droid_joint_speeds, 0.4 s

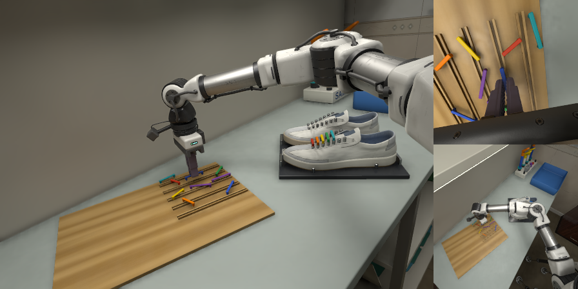R joints 47 94 -99 80 -84 81 -40, 832 -72 842, 0 0 -100, 95 -30 0, 5. Torso joints 613. Base. Camera 261 297 1212, 71 -58 -40, -67 -72 -14

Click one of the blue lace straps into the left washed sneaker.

[0.31, 0.24, 0.22, 0.26, 0.19, 0.20, -0.33, 1.00, 0.000, 0.000, 0.000, 0.000]
